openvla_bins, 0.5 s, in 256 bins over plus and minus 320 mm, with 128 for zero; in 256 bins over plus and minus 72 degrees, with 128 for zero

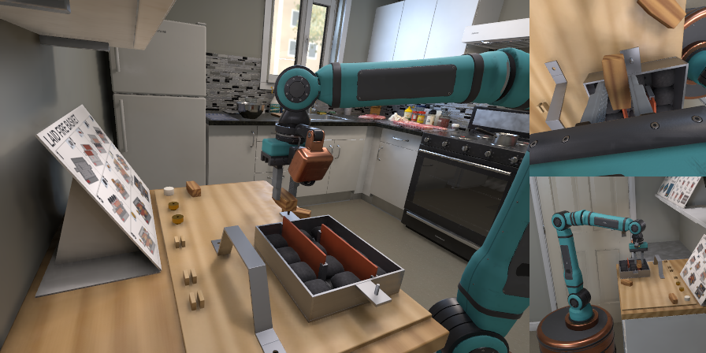R 45 37 622, -8 94 33, 90 -7 43, 30. Camera 355, 7 -94 -32

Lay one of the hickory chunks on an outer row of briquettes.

159 135 122 128 126 127 62
